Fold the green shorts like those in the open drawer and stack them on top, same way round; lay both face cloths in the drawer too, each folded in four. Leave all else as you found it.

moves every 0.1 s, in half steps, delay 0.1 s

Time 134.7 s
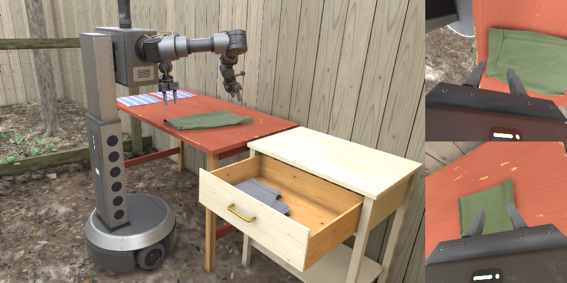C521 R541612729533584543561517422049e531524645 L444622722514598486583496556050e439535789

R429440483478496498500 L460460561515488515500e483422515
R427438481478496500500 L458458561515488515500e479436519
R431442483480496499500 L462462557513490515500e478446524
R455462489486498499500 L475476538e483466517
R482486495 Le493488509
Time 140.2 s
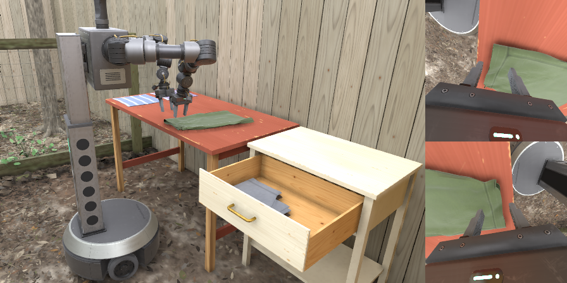C521 R460633697486598516423500436055e496538638 L439633724514598484577500564056e420542790

R500536500 L502536500
R502548502e497530510 L502548502
R502550504500500498500 L502548502
R502550502 L502548502e500530494
R500548502 L502548500500502500500e500530494
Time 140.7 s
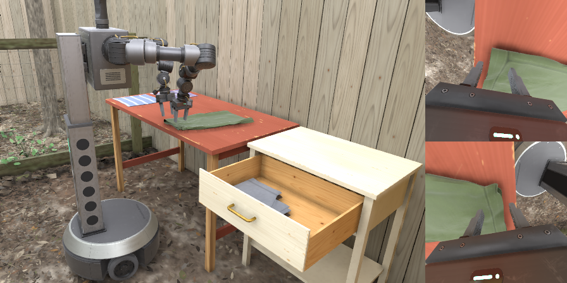C521 R460641698487598516423500436055e495543640 L440641724513598484577500564056e419548790

R502548500 L502548502e498532494
R502544502 L502544500e494540496
R500530502 L502530502e496524498
Le498510500
hold
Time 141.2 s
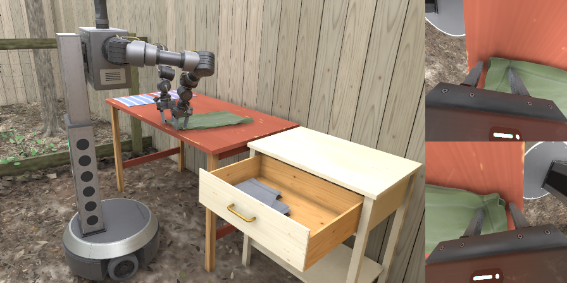C521 R461652698487598516423500436055e494551641 L440651724513598484577500564056e419556789

hold
hold
hold
R502508500500500504487 L498510502498500502487
R502510500500500504474 L498512502498498504474
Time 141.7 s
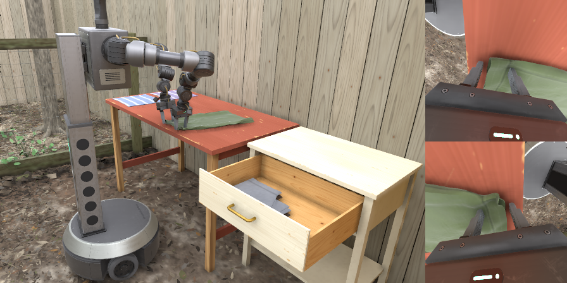C521 R460652698488598516423501436055e494551641 L440652724514598484577499564056e419556789

R502510500498500504500 L498514502
hold
hold
L492514499498500504497
hold
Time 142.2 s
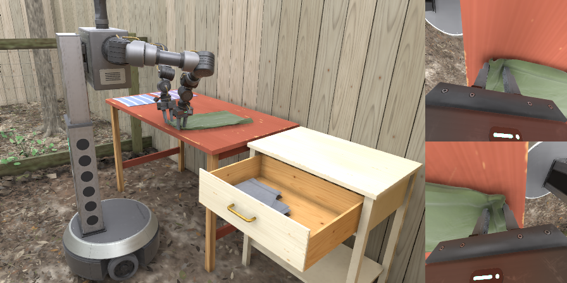C521 R461652699487598517423501436030e494551641 L441652725514598485577499564031e419556789

R496510496498500502490 L494514498498500504490
R496512496498500502490 L494514498498500504490
R498512496498500504490 L494514496498500504495
R498512494496500504493
hold
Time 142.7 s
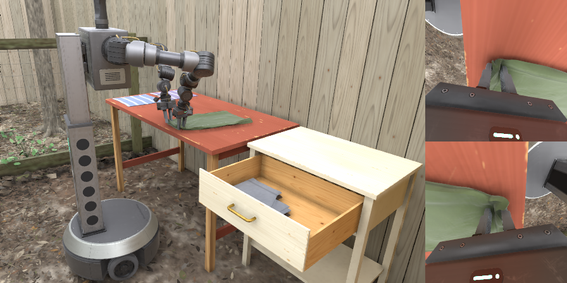C521 R461652699487598517423501436021e495552641 L441652725515598485576499565017e419556789

L494514498
R496512494498498502492 L494514498498502504492
R496512494498498502492 L494516498498502504492
R498514494496500502494 L494516498498500504494
R498514494496500502494 L494516498498500504494
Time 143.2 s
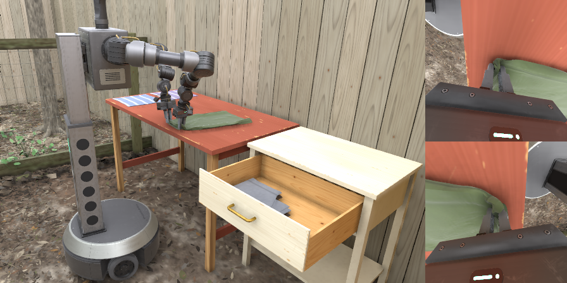C521 R461652699487598517423501436011e494552640 L441652725514598485577499564012e419556789

L494516500498500504495
L496516500498500504495
L496516500498500504495
hold
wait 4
R502490498 L498492502
